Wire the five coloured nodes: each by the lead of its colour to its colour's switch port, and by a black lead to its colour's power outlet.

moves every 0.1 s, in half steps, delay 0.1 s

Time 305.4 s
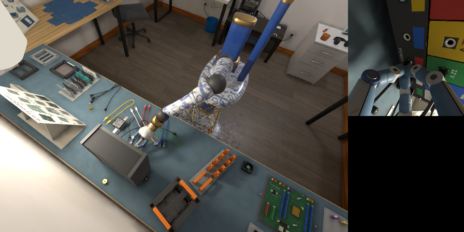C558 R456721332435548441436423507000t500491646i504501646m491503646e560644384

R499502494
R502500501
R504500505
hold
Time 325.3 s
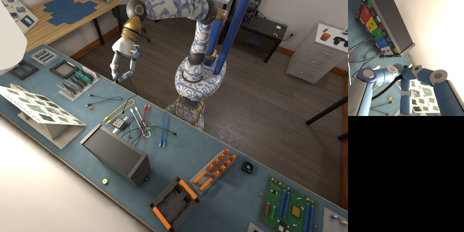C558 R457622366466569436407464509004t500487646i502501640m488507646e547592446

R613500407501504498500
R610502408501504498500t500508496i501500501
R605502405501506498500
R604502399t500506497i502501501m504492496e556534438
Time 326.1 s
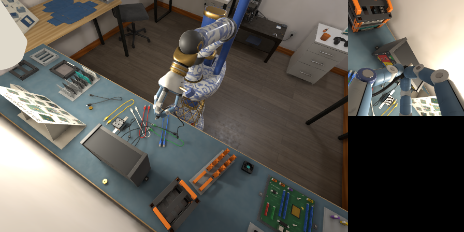C558 R498622323461571441408464517005t500487645i504502641m488507646e566605424

R559516396499504497500t500509496i497499499m509490494
R546520406t500510495i496498497m510489492
R535524423498502499500i495497497m512488492
R528528440498502499500t500511494
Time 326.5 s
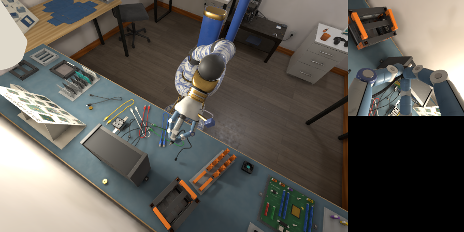C558 R509627303460571442409464520004t500487646i502501640m488506646e559618408

R519534458i497498498
R511538474t500509495i501500500m509489493
R506550487500500500500t500508496i502501501m508490494
R503562495i503501502m507491495
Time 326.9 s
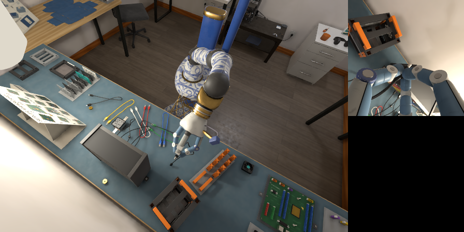C558 R512635297460571442409465520004t500487645i502501640m488506646e560623404

R499574502e557508507
R494582510i499499500m509490494e558506512
R487586520499502502500i499500500m507491495
R483588532t500506497i501501501m506492496
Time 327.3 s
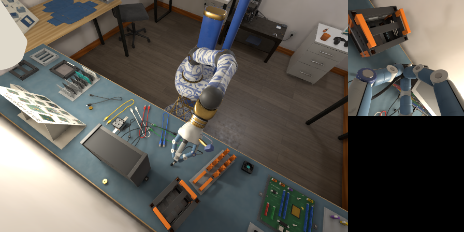C558 R510652298459571442409465521005t500487645i504502642m488507646e571624406

R474592547t500507497i500501500m507491495
R463600560t500509496i498499499m509490494
R453604570t500510495i496498497m510489493
R445602574t500511494i495497496m512488491
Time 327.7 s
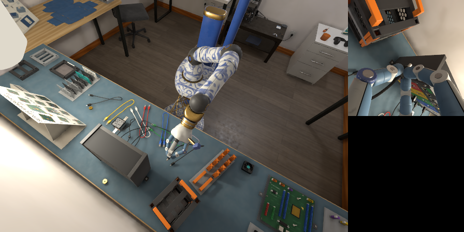C558 R504673309459570442409465521004t500487646i503502641m488507646e575619412

R435602575
R430598572i497498498
R436584559i498499499
R444566545e411478507
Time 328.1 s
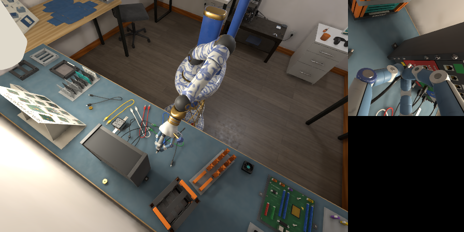C558 R490694323459570442409465521003t500487645i502501640m488507646e560610415

R449560537503502499500e398484510
R451560531t500509495i500500501m510489493e368486520
R451552522t500511495i499499500m511488492e362498523
R452548517t500511494i499499499e378512519
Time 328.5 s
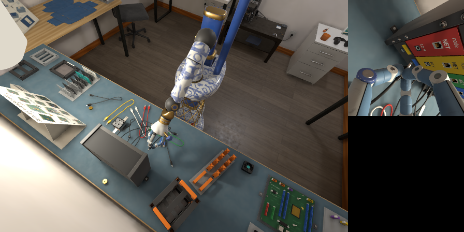C558 R480706330458571443409464521003t500487645i502501640m488507646e535608419

R454548507t500509495i501500501m509489493e404526507
R455548496i503501502m508490494e426534495
R461546488t500508496i504502503m507490495e446538485
R467538482498500499500t500509495i501501500m509489493e462536481
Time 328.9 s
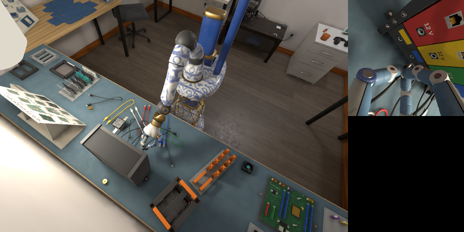C558 R470716330459571443409464521005t500487645i504502642m488507646e519614418

R477528481t500508496i501501500m507490494e477530484
R484518483t500507497m507492496e488522485
Rt500505497i502501501m505494496e495510492
R499502497t500505498m505494497
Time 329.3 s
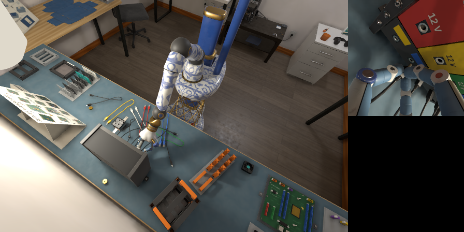C558 R467720326459571442409464521006t500487645i505503642m488507646e516619415

hold
hold
R496502495501492498500
R493504493501486498500
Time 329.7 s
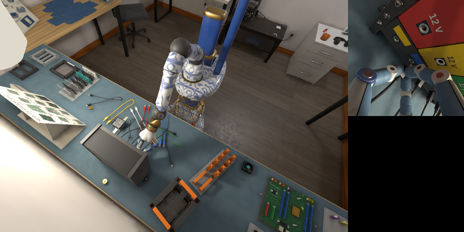C558 R467720326460571442408464519007t500487646i506503642m487507646e515619415

R493504496501490498500
hold
hold
hold
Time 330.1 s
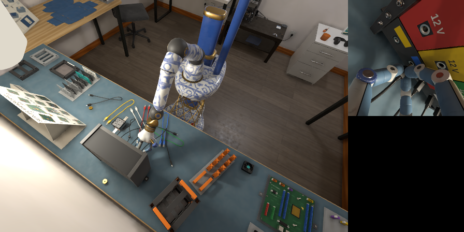C558 R466721325463572441408465515007t500487646i506503642m487507646e513620416

R498500499
R499500497500498500500
R499500494
R497500493
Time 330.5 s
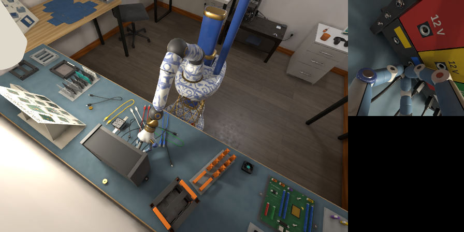C558 R466721325464572440407465514007t500487646i506503642m487507646e512621416

R497500493
R494500494m507494496
R494502494497500501500t500506497i499499499m508493495
R494502494493500503500t500507496i497498498m510492494
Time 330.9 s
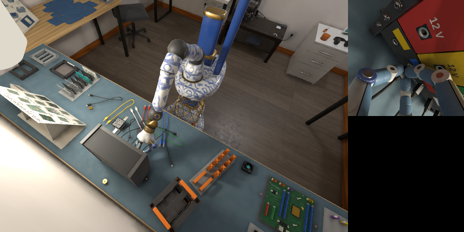C558 R465721324464571440407465514007t500487646i505503642m487506646e512621415

R493502493492502505500t499509495i496497497m511492493
R494500491492502505500t499510495i495497497m512491493
R494502491495500504500t499511494i495497497m514491492
R492502490t499511495i496498498
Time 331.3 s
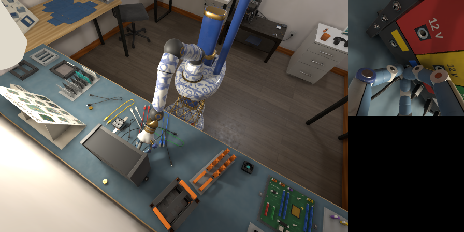C558 R465721323462568437408463516004t500487645i502501640m487505645e507623418

hold
Rm514492492
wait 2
R498500496t500506497i499499499m507496496
R498500499t500501500i499500500m500500501
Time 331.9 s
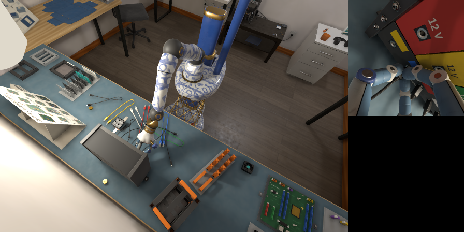C558 R465721323462568437408463516004t500487645i502501640m487506645e507623418

R499500502t500499500i501500500m499500500
R501500506497500501500t500498500i502501500m499500500
R504506512492502505500t500498499i503502500m499500499
R506508518485502509500t500498500i503502501m498501500
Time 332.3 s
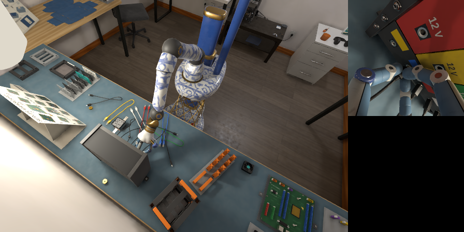C558 R465722324461566436409462517008t500484646i504502640m485507646e504623420

R506508518478502512500t500498500m498501500
R508510514478500512500m499500500
R506506509486500508500
R503504502493500503500i500500499
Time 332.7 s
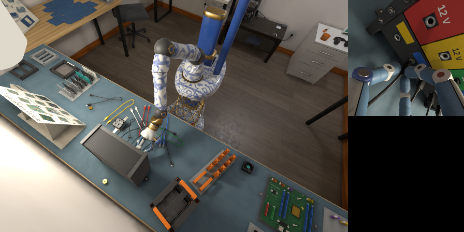C558 R467723327455553428412458523013t500482646i506503641m484507646e496628424

R500502500i503501500
Rt500501501i509505506m501502501
Rt500503501i509506506m503501501
Rm503500501
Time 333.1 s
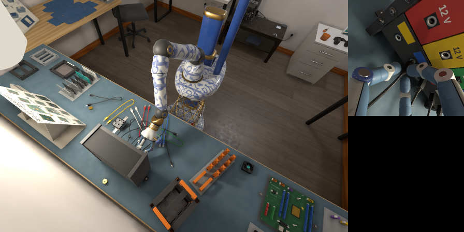C558 R467723327455553428412458523017t500483646i513507645m485508646e495628424

Rt500505500i503502501m504498500
Rt500505500m504498500
Rt500505500m505498500
Rt500499500m504498500
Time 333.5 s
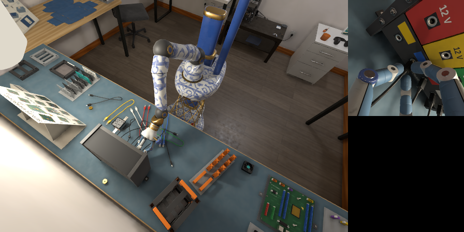C558 R467723327455553428412458523013t500488647i516509646m489506647e495628424

Rm505497500
Rt500505498i496497498m505497497
Rt500508497i493496497m507496495
Rt500508497
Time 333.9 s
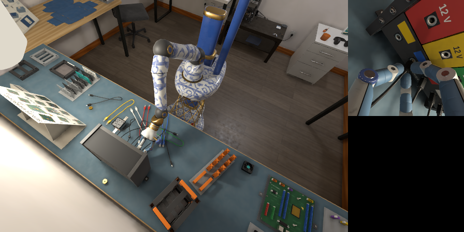C558 R467723327455553428412458523008t500489646i512507645m491506647e495628424

hold
Ri498499499
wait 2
R498494499
R497492498
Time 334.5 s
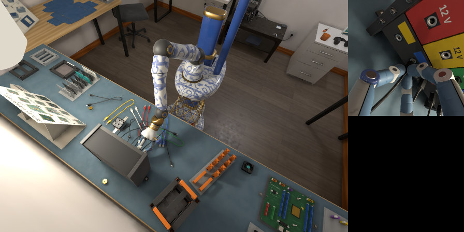C558 R467723327455553428412458523005t500490646i509505644m492507646e495628424

R496494495
R495498492
R495498490
R491500488
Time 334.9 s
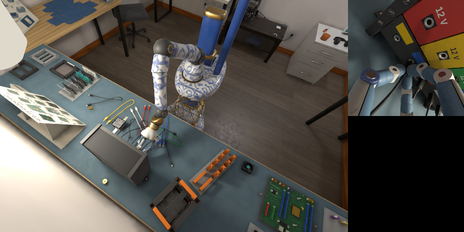C558 R467722327455553428412458523005t500490646i509505643m492506646e496627424

R489502487
R489502484
R487500483
R489500484
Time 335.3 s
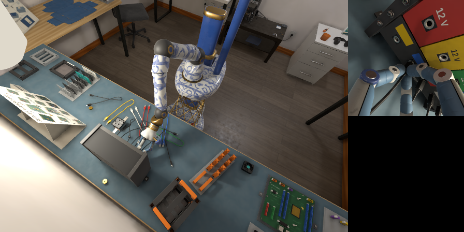C558 R466723326456553428412458523005t500490646i509505643m491506646e496628423

R489500487
hold
hold
R494498494
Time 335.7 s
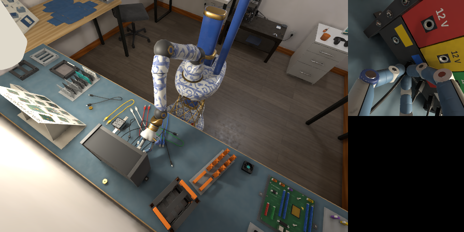C558 R466723326456553428412458523005t500490646i509505643m491506645e496628423

R499496502
R503496507
R504496509
R505498508
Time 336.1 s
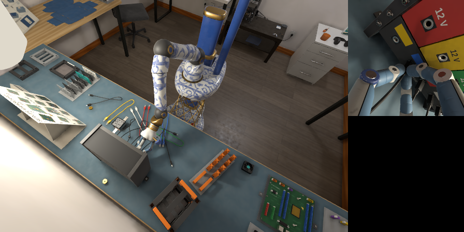C558 R466722326455553428412458523005t500490646i509505643m491506646e496627424

R503498507t500507497i499499499m507495496
Rt500508496i497499498m508494495
Rt500508496i497498498m509493494
Rt500508496i497498499
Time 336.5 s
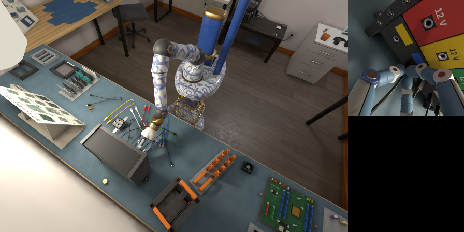C558 R467722327455553428412458523002t500491646i507504642m492507646e496627424

Rt500503497i501500501m505495496
R505496508t500495499i507504503m496500499
R509490515t500490500i511506504m491503500
R516482524t500489501m489504501
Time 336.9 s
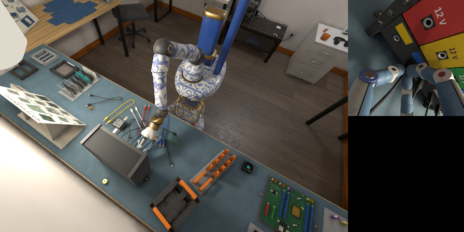C558 R467722328455553428412458523011t500486645i512507645m489507645e496626425

R523474535t500493501m492504502e506468529
R532464548500498500500
R546450559503490499500m499501500
R559442557504480498500
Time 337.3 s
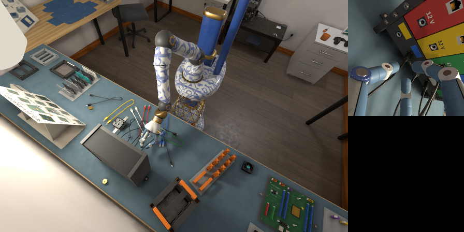C558 R474714338457553427412458521026t500479646i517510646m482511647e499617433

R564448537507466497500
R565460509510452495500
R561468488512444496500
R557472479511442497500
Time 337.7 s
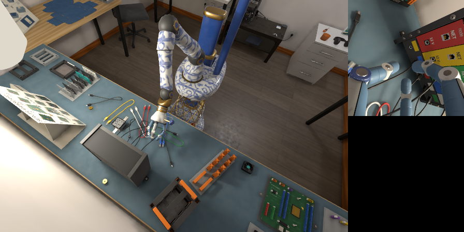C558 R489705341482559421409459490026t500479646i517510646m482511646e500609445

R556482473513442498500
R555494468513442498500
R553522460510450499500
R548550452507458500500
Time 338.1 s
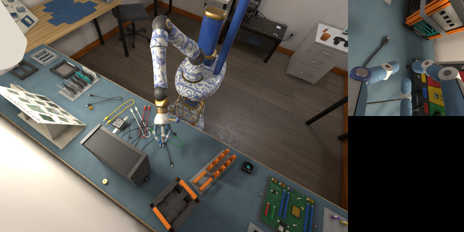C558 R501705335512566426420462454026t500479646i518510646m482511646e491617447

R539570451506470501500
R525574459503484502500
R518564467502492501500
R513554475
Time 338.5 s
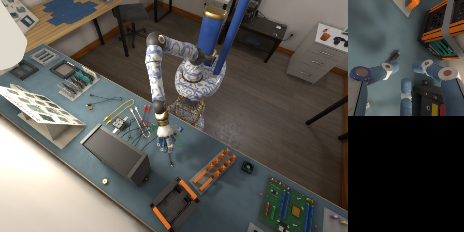C558 R507720326522568431428463441026t500479646i518510646m482511646e486630436

R508540484
R505528489
R501514494
R501504498
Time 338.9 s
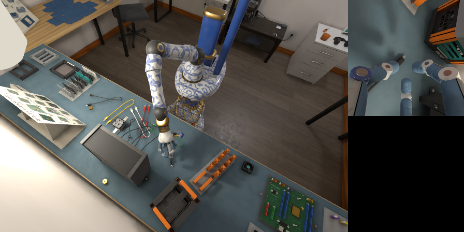C558 R509726323523568431429463440026t500479646i518510646m482511646e485635431

hold
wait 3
R501506494
R504514486502500501500
R506522478504500500500
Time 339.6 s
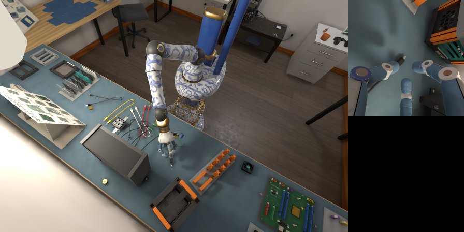C558 R509727322522569431429463441026t500479646i518510646m482511646e486636430

R510528476504502500500
R507530476
R506528483502502501500
R504524490
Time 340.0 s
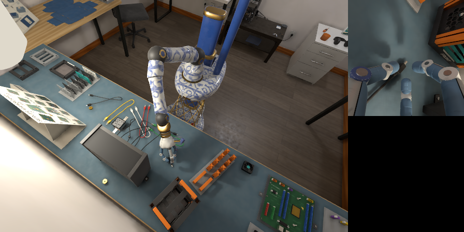C558 R510733318522570432428465440026t500479646i518510646m482511646e488640423

R502518497
R500510500
hold
hold
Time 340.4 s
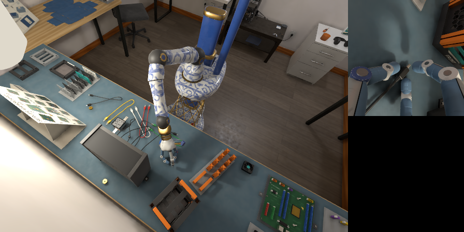C558 R511735317522570432428465440024t500481646i518510646m482511646e489641422

Rt500502501i496498500m503498500
hold
Rt500503501
Rt500503500i496498500m503498500
Rt500504500i496498500m503498500
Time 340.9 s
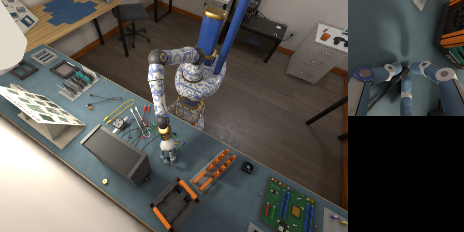C558 R511736317522570432428465440016t500485646i513508646m485509646e489641422

Rm503498500
Rt500499501i499500500m500499500
Rt500503498i495497497m505496497
Rt500508496i489494493m511493493
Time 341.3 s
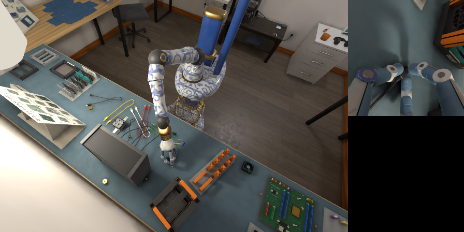C558 R511736317521571432428465440011t500487646i510506646m487508646e489641422

Rt500511494i486492491m515491491
Rt500506497i495497497m508494495
Rt500506497m508493495
Rt500507496i496497498m510492494
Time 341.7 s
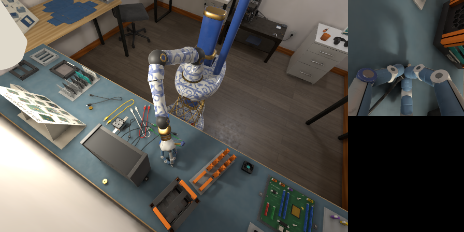C558 R511736317521570432428465440005t500488645i505503642m489508645e489641422

Rt500509496i494496497m511491493
Rt500509495i493496496m512490492
R499500502
R499490506
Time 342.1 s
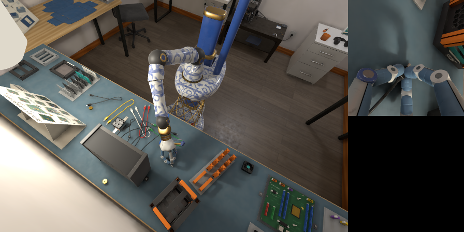C558 R511736317521570432428464440004t500488645i505503643m489508645e489641422

R495474511
R493454519t500507496i497498498m509490494
R488440528t500505497i500499500m507491495
R483424536500504500500t500506497i500500501
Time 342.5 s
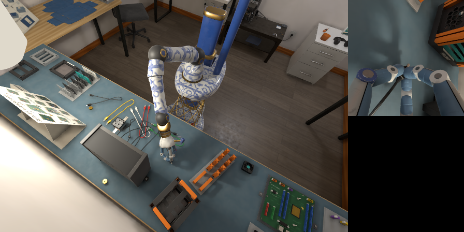C558 R509728321521571432428465441004t500488645i504502642m489507645e488634427

R477412542500506500500t500508496i499500499m508491494
R468408548500510500500t500509496i497499498m510490493
R457412551498516499500t500510495i495497497m511489492
R444422553498524499500
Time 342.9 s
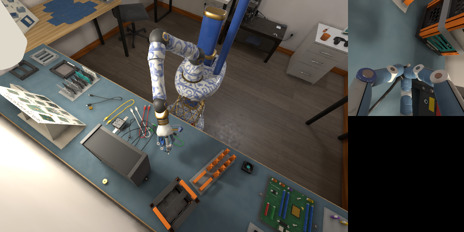C558 R503711329516570431424464445004t500488645i504502642m489507645e490623437

R434434554498530499500
R425450553498536499500
R420466550498540499500
R417480543497544501500
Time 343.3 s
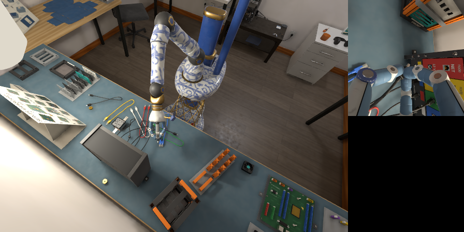C558 R487698342498569428412464468004t500488645i503502642m489507645e498608452

R417488540497544501500
R416494538499544502500i498499499m509489493
R413498531499544502500t499510495i497498498m511488492
R411508516499542502500
